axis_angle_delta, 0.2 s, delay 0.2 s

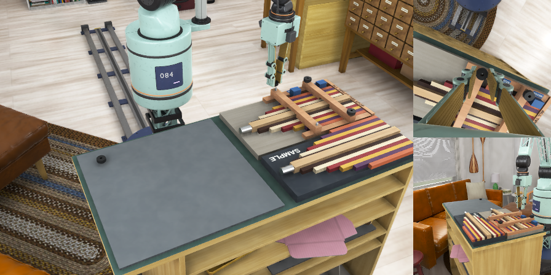R 504 309 112, 0 0 -100, -35 94 0, 28. Camera 1735 -456 927, -74 29 -61, 37 93 0

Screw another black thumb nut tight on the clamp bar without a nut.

position: 1.0 0.3 -1.2; rotation: -0.08 0.18 -0.98 0.4; gripper: 2.0
